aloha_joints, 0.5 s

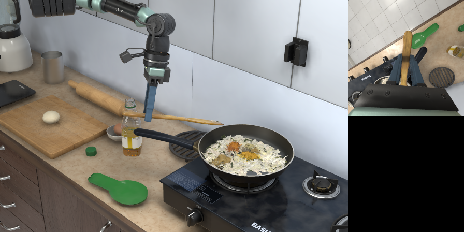R joints -102 79 112 129 -83 -82 -39, 253 112 286, -16 -21 -96, -18 97 -18, 20. Torso joints 890. Camera 316 -1147 994, 1 87 -49, 100 -1 0
[-1.782, 1.383, 1.959, 2.260, -1.441, -1.434, -0.679, 0.24, 0.890]

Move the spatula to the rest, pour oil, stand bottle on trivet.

[-2.097, 1.447, 2.141, 2.151, -1.321, -1.309, -0.169, 0.00, 0.891]
